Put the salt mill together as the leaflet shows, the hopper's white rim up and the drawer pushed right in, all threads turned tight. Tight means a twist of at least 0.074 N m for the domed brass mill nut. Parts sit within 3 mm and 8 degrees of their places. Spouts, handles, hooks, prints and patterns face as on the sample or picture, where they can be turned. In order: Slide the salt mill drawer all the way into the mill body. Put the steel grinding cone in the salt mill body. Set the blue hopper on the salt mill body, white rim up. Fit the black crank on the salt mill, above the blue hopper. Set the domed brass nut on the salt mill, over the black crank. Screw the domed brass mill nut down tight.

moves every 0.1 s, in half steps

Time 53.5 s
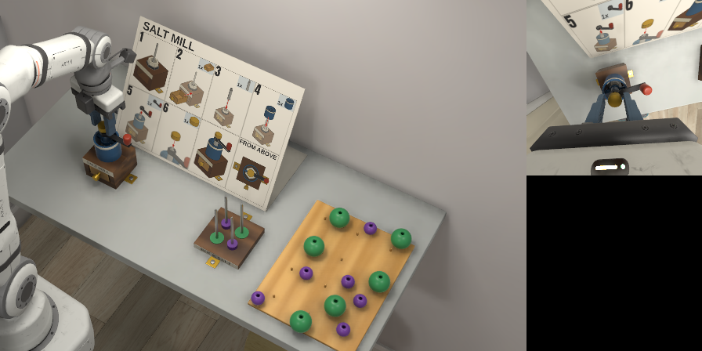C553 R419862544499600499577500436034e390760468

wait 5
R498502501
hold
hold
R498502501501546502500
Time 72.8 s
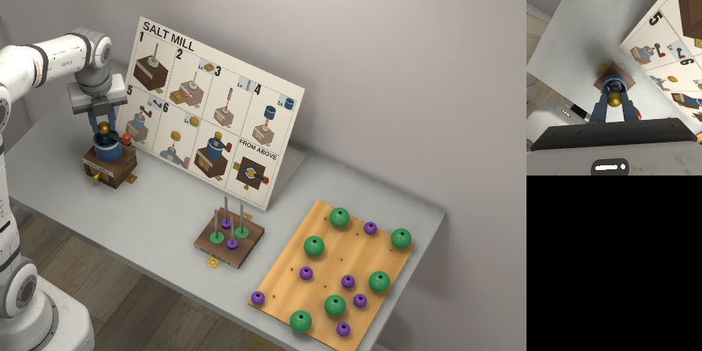C553 R419862544499600499597501526025e390760468

R500500500500520500500
hold
hold
R500500500500502500510
R500500500500502500509
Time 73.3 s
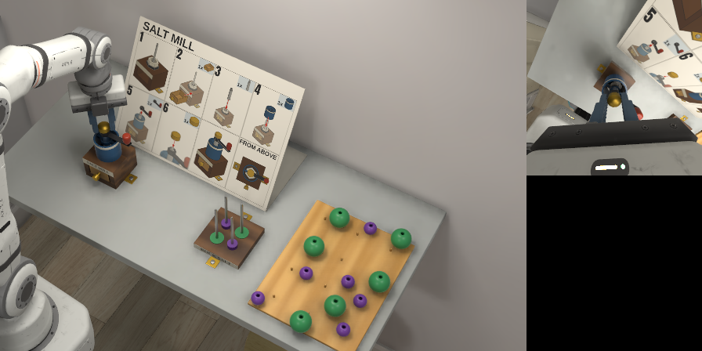C553 R419862544499600499597501522024e390760468

hold
hold
R500498500500502500532
R500488500
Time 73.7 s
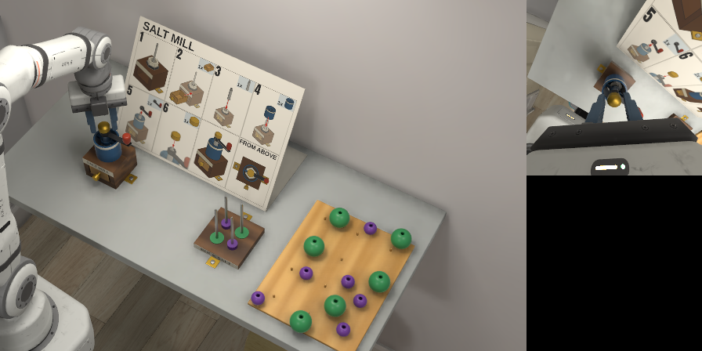C553 R419862544499600499598501521033e390760468

R499474498
R499450498
R500430500
R500420500
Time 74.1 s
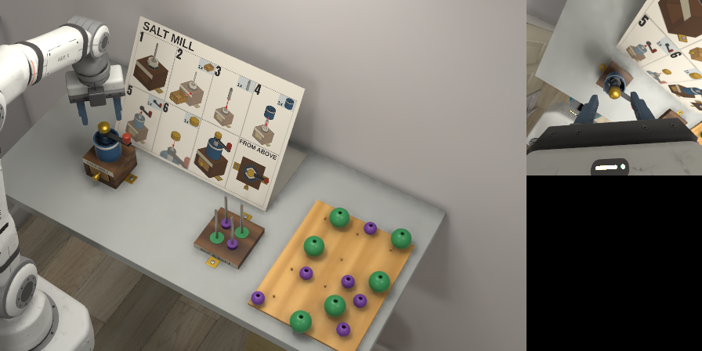C553 R419853544499600499598501521063e389759464

R500424497
R500442497
R500462500
R501482502
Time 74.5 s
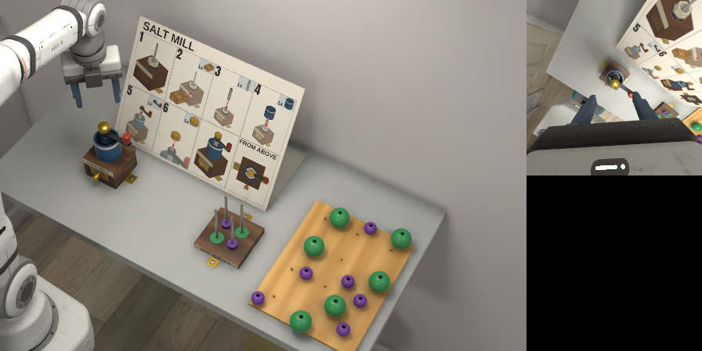C553 R419840544499600499598501521065e387758461

R500494500
hold
hold
hold
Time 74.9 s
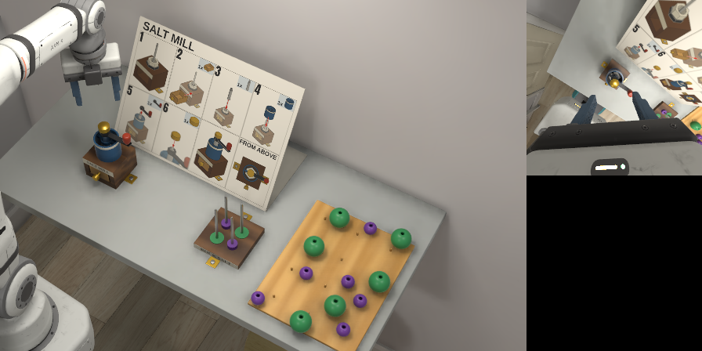C553 R419840544499600499598501521065e387758461

hold
hold
hold
hold
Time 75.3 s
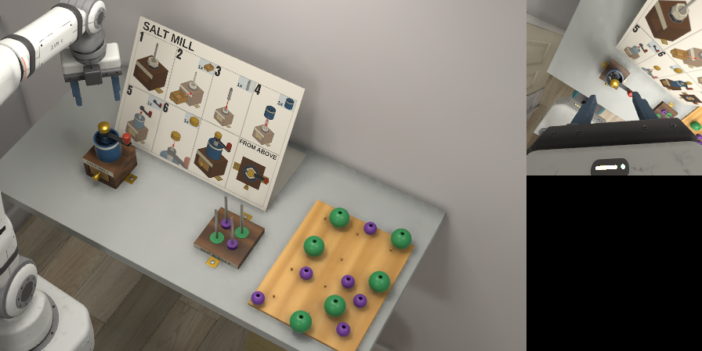C553 R419840544499600499598501521065e387758461

done
